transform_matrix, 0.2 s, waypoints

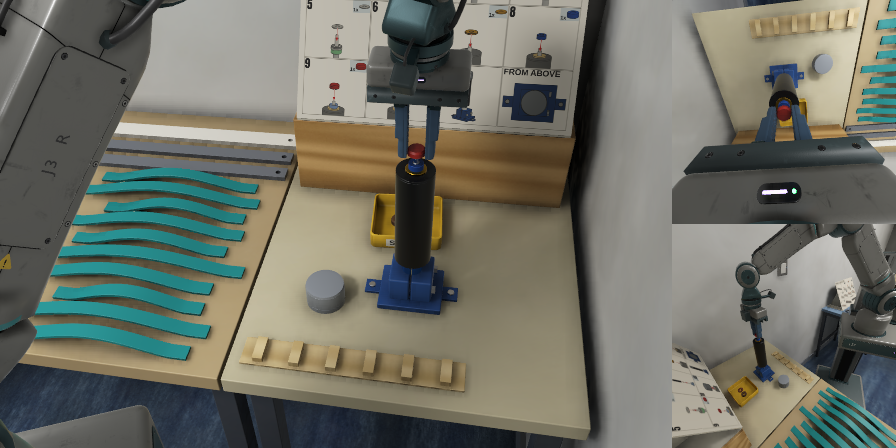R 392 -477 262, 0 0 -100, 41 91 0, 21. Base. Camera -243 -248 762, 72 -14 -68, -24 -97 -5
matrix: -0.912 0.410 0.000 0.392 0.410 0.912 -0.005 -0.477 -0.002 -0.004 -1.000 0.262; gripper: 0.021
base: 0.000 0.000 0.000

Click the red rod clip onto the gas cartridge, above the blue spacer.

matrix: -0.912 0.411 -0.001 0.391 0.411 0.912 -0.005 -0.476 -0.002 -0.005 -1.000 0.255; gripper: 0.000
